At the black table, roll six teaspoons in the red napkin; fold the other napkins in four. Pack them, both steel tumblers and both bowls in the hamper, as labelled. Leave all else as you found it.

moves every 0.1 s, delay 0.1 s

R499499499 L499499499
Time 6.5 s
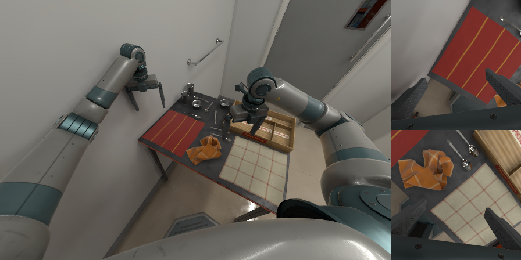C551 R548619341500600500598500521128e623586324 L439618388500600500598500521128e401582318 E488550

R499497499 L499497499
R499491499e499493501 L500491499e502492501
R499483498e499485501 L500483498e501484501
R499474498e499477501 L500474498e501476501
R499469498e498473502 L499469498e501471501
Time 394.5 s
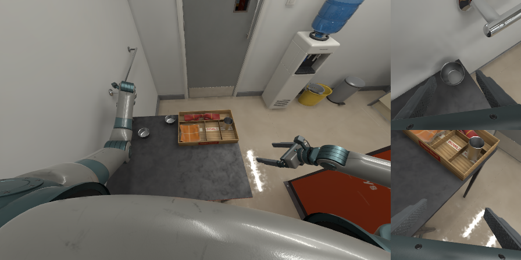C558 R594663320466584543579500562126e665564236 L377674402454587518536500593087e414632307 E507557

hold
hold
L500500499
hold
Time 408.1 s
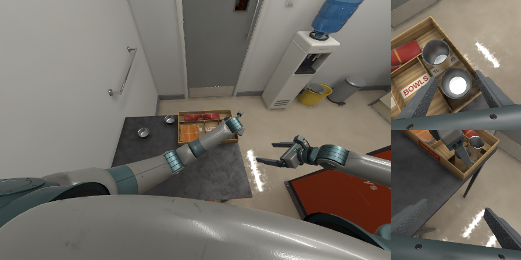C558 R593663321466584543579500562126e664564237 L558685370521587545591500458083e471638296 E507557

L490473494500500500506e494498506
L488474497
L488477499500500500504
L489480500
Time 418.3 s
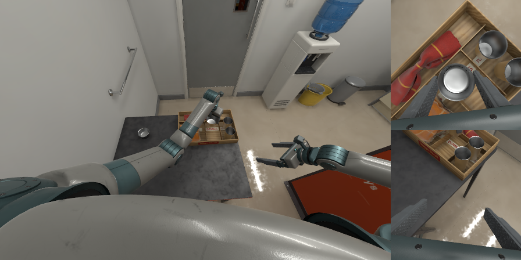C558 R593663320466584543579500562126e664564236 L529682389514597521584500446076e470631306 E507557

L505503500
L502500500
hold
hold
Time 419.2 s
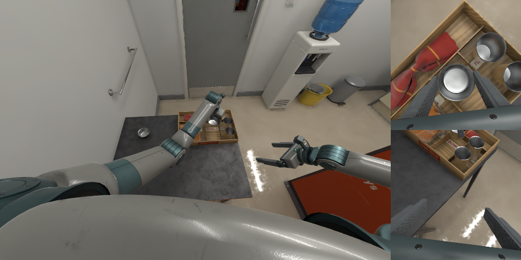C558 R593663320466584543579500562126e664564237 L531685389514597521584500446076e472631306 E507557

L497514500
L497515499
L498514499
L498515499
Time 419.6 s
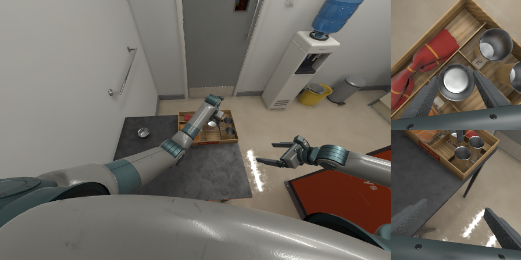C558 R593663320466584543579500562126e664564236 L530690389514597521584500446076e472631305 E507557

L499513499
L499513499
L499510499
L499507499
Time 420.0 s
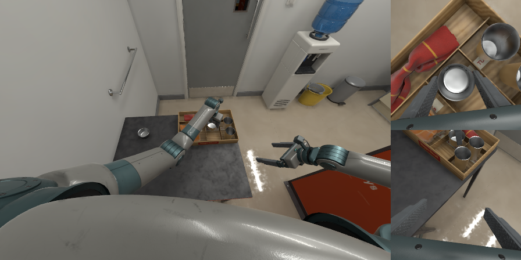C558 R593663320466584543579500562126e664564236 L530695389514597522584500446076e472632305 E507557

L499503499
hold
hold
L499499499
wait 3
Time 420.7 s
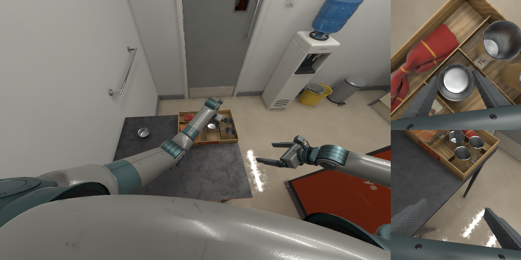C558 R593663320466584543579500562126e664564236 L530697389514597522584500446076e472632305 E507557

hold
L499499499500499500510
hold
hold
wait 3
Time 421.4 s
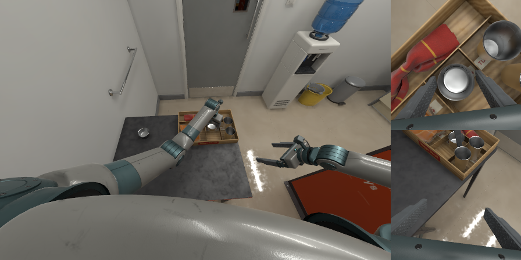C558 R593663320466584543579500562126e664564236 L530697389513597522584500446086e472632304 E507557

L499495499
L498490498
L497483498500500499503
L496477496
L494472496500500500504
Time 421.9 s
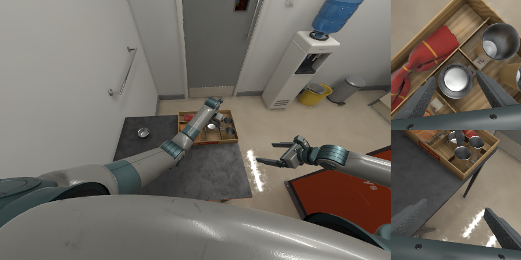C558 R593663320466584543579500562126e664564236 L530694389514597522584500446089e472632304 E507557

L491470494
L489470494500500500503
L489472494
L490475495500500500503
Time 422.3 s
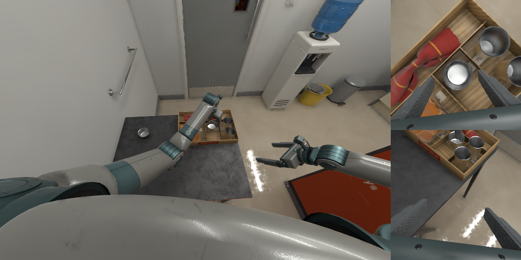C558 R593663320466584543579500562126e664564237 L527684387514597522584500446096e470633304 E507557

L491479496
L493483496
L494486497
L496490497
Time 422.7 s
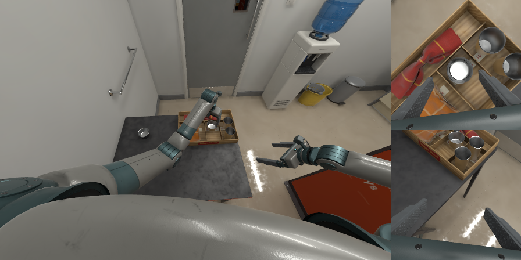C558 R593663321466584543579500562126e664564237 L525678386514597522584500446099e468634304 E507557

L497494498
hold
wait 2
L497499500
L488502500499500500500
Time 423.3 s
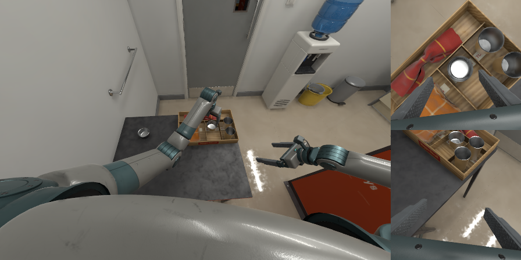C558 R593663321466584543579500562126e664564237 L524676386514597522584500446099e468634304 E507557

L472506501497500499500e488505499
L450512501496499499500e477510495
L426516500495498498500e466514491
L403519498494497499500e453517488
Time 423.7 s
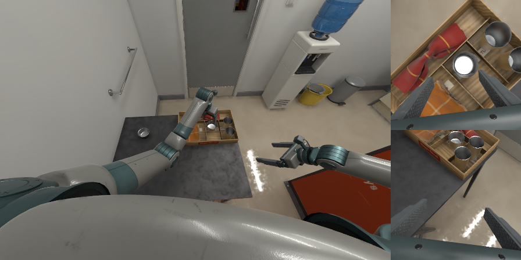C558 R593663320466584543579500562126e664564237 L517677386514597520584498446099e464635303 E507557

L385518495494497498500e444518485
L371515491495497499500e438518481
L361510486e433516477
L358502480499498501500e432512475
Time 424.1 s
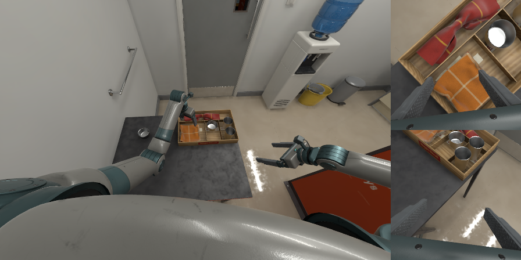C558 R593663320466584543579500562126e665564236 L482684385516598514586493450099e447642298 E507557

L360495476500499502500e433508474
L370487473501499504500e437503474
L384483472502500504500e444500477
L404481474503500505500e453498480
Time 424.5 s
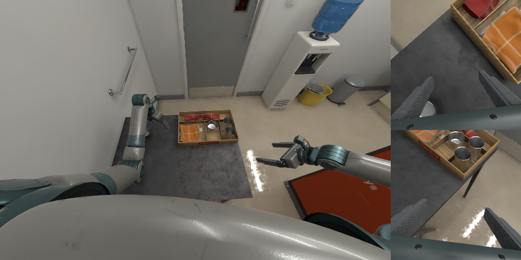C558 R594663321466584543579500562126e665564236 L436683378515598514587494451099e424645289 E507557

L426482478502501504500e464497484
L451486485e475497490
L473492492500500502500e487497496
L489497496
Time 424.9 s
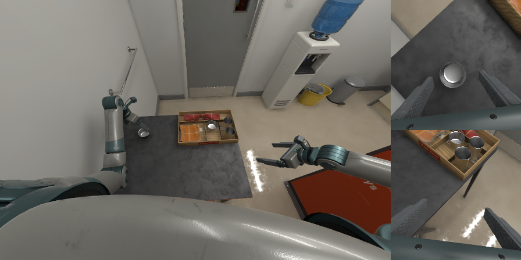C558 R594663321466584543579500562126e665564237 L408677371511598517587499450099e411645282 E507557

L497499498500500501500
hold
hold
hold
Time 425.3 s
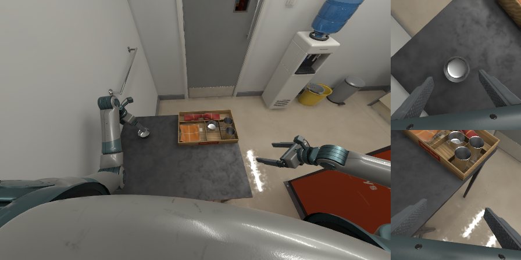C558 R594663321466584543579500562126e665564237 L405677370510598516587500450099e409645281 E507557

hold
hold
L500500500
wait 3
L501505500
L502512501
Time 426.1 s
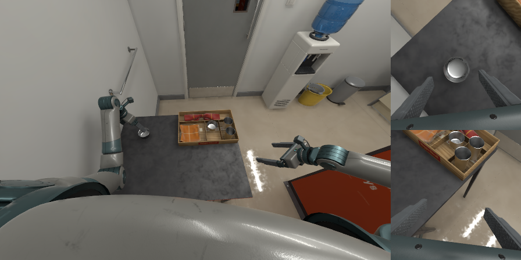C558 R594663321466584543579500562126e665564237 L405677370510598516587500450099e409645282 E507557

L503520502
L502524503
L502526503
L502527503
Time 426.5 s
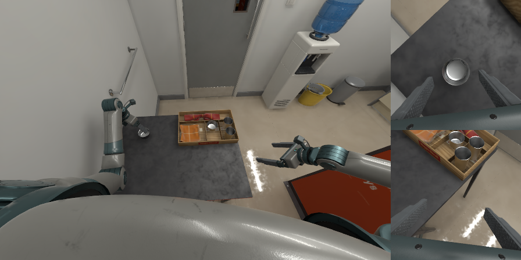C558 R594663321466584543579500562126e665564237 L407682371510598516587500450099e410645281 E507557

L502526503
L502526503
L502524503
L502521502
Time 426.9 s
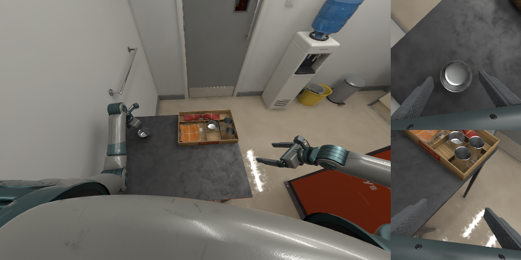C558 R594663321466584543579500562126e665564237 L407692372510598516587500450099e411646280 E507557

L501516502
L501512501
L500507501
hold
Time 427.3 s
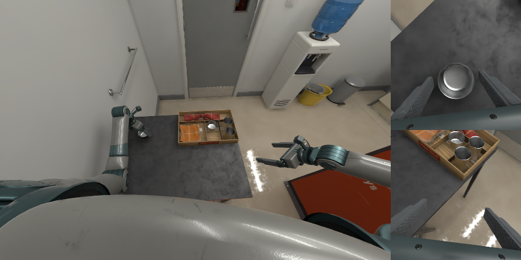C558 R594663321466584543579500562126e665564237 L408698373510598516587500450099e412646279 E507557

hold
hold
L499499499501500500495
hold
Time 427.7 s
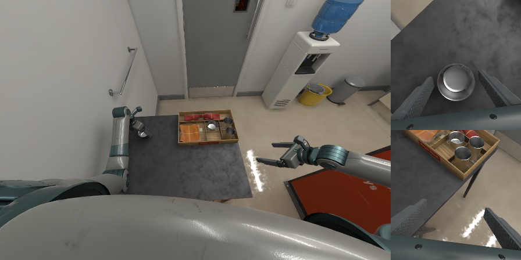C558 R594663321466584543579500562126e665564237 L408699374510598516587500450099e413646279 E507557

hold
hold
L500500499500500500493
hold
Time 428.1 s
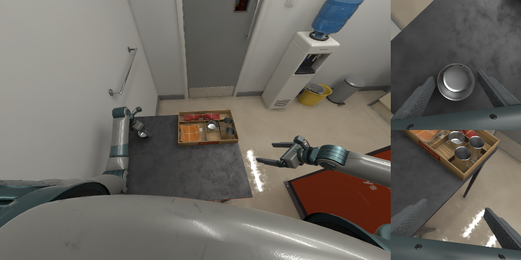C558 R594663321466584543579500562126e665564237 L408699373510598517587500450087e413647279 E507557

L499500499500500500493
L499499499
L499499499500500500493
hold
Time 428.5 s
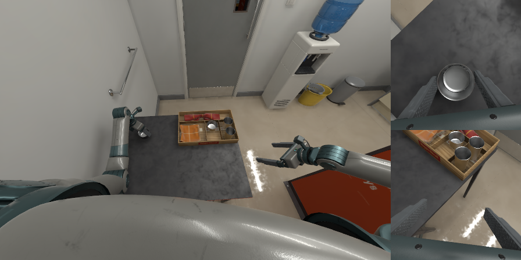C558 R594663321466584543579500562126e665564237 L408699373509598517587500450077e413647279 E507557

L499499500500500500493
hold
hold
hold
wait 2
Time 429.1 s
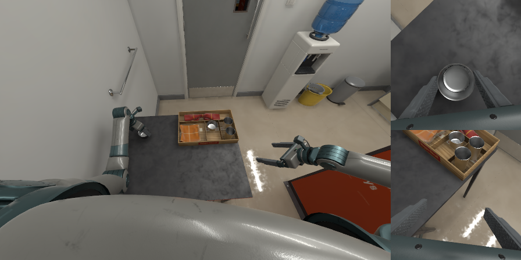C558 R594663321466584543579500562126e665564237 L408699374509598517587500450077e413647279 E507557

L501493499
L503486499
L506477499e505500506
L507470499
L509466500
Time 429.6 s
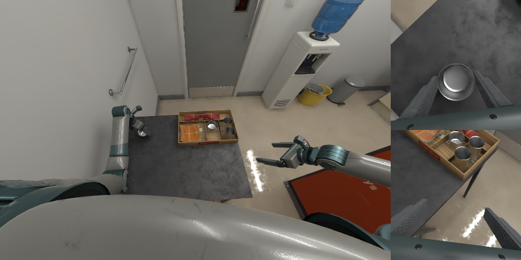C558 R594663321466584543579500562126e665564237 L409695373509598517587501450077e413647279 E507557

L509464500
L512469499
L516475499
L524484498
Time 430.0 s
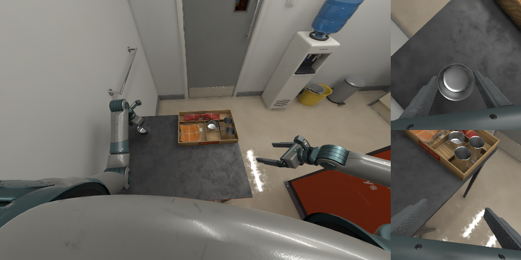C558 R594663321466584543579500562126e665564237 L412684374509598517587501450077e414646282 E507557

L532490498
L542495496
L549497496500499500500
L553498495
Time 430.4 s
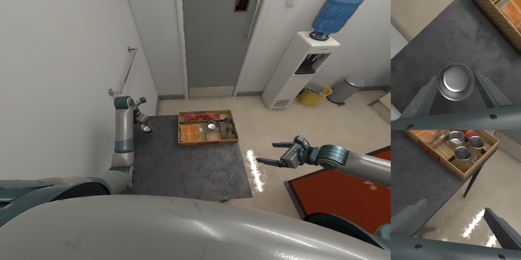C558 R594663321466584543579500562126e665564237 L422680373509598517587501450077e419647283 E507557

L555498495e537505501
L555498496500500499500
L556498496
L556499496
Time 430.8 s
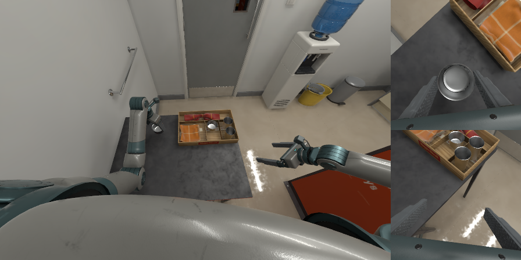C558 R594663321466584543579500562126e665564237 L441679372509598517587501451077e430648283 E507557

L556498495
L555498495
L555498495
L555498495
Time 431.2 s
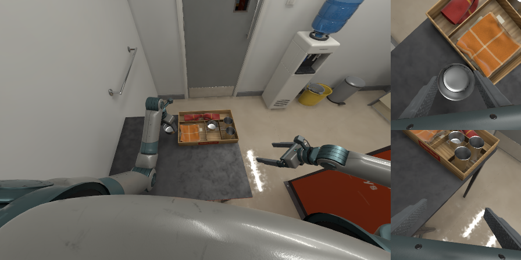C558 R593663321466584543579500562126e665564237 L460679371509598517587500451077e442649283 E507557

L556498496
L556498496
L556498496e539494500
L555498495e531493503
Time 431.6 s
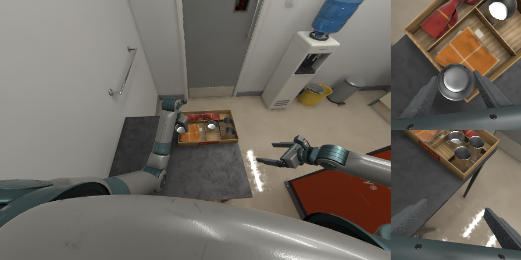C558 R593663321466584543579500562126e665564237 L478679369509598517587500451077e453648283 E507557

L555498495500499499500e521493507
L555498495e510492513
L554498495e507492516
L552498495e508491517
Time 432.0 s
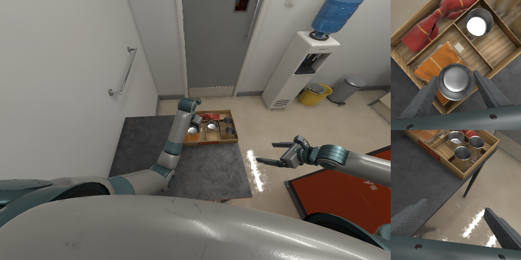C558 R593663321466584543579500562126e664564237 L497679368509598517588500452077e461646285 E507557

L550498496e510490518
L546500496e510489517
L541501497e514489514
L535503498e512490513
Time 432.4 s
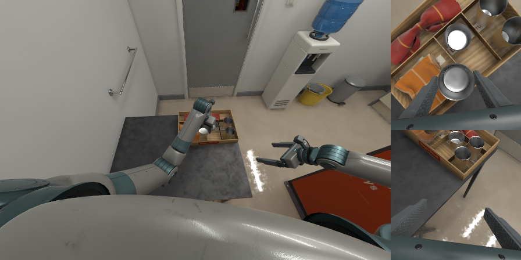C558 R593663321466584543579500562126e664564237 L515679367509598517588500452077e464643290 E507557

L531505499e509491513
L526506500e508492512
L521505501e509492509
L516504500e508494507
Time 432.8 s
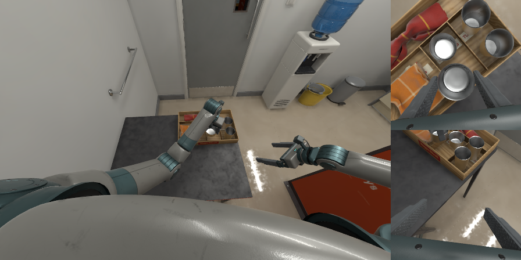C558 R593663321466584543579500562126e664564237 L526681367509598517588500452077e467640294 E507557

L511502500e505494507
L506501499501500500500e502496506
Le501497504
hold
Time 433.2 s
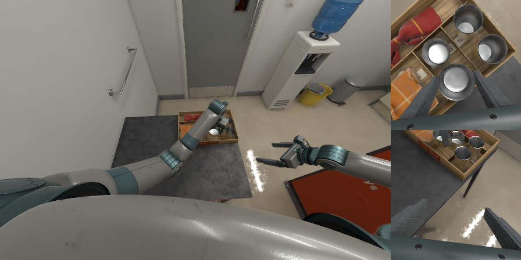C558 R593663321466584543579500562126e664564237 L531682367509598517588500452077e469638296 E507557

L499499499500500500500
hold
hold
L499504499
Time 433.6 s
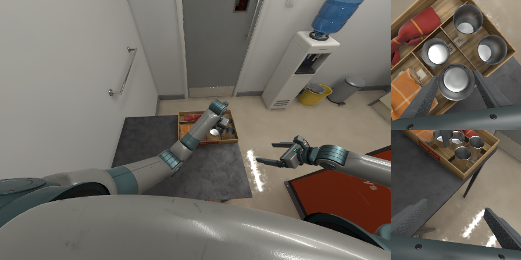C558 R593663321466584543579500562126e664564237 L532682367509598517588500452077e469638296 E507557

L499509499
L498514499
L498515499
L498516500
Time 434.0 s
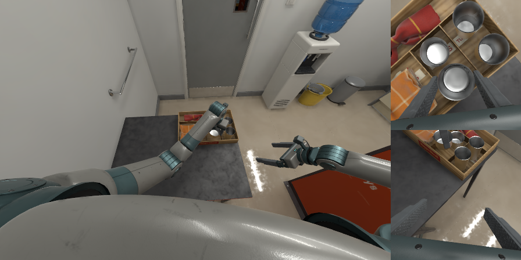C558 R593663321466584543579500562126e664564237 L532686367509598517588500452077e469639295 E507557

L499516500
L499516500
L499515499
L499515499
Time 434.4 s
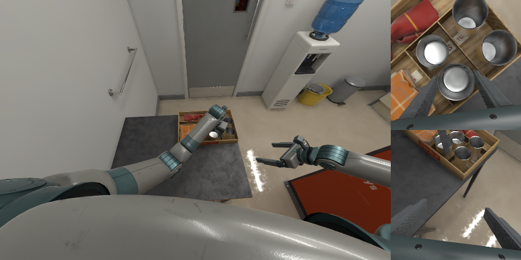C558 R593663321466584543579500562126e664564237 L531692367509598517588500452077e468639294 E507557

L499514499
L499511499
L499508499
L499504499
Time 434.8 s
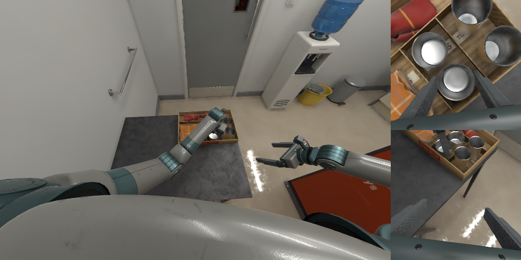C558 R593663321466584543579500562126e664564237 L531696367509598517588500452077e468640294 E507557

hold
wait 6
L498498499
hold
hold
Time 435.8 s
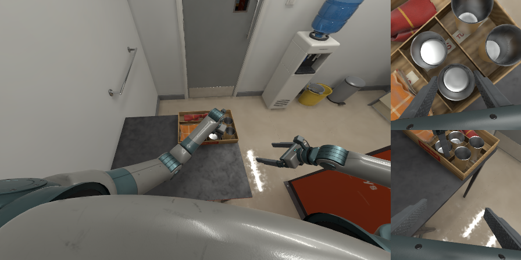C558 R593663321466584543579500562126e664564237 L531697367509598517588500452077e468640293 E507557

L499499499
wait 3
L499499499500500500510
L499499499500500500507
hold
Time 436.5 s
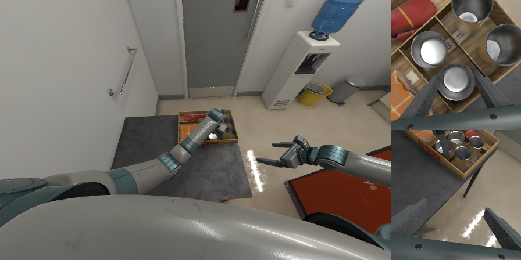C558 R593663321466584543579500562126e664564237 L531697367509598517588500452077e468640293 E507557

hold
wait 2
L499498499
L499493499
L499486500500500500503
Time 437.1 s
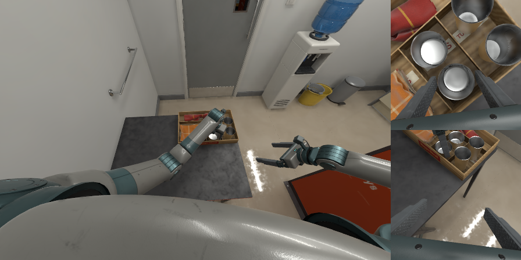C558 R593663321466584543579500562126e664564237 L531697367509598517588500452084e468640293 E507557

L498478500
L497471501500500500507
L495467501
L492464502500499500508
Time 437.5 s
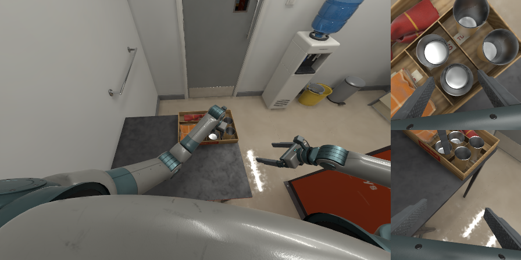C558 R593663321466584543579500562126e664564237 L531690367509598517588500452094e468640294 E507557

L489466503500498500500
L485468505500496500505
L479473507501493500500
L474476509501490500506
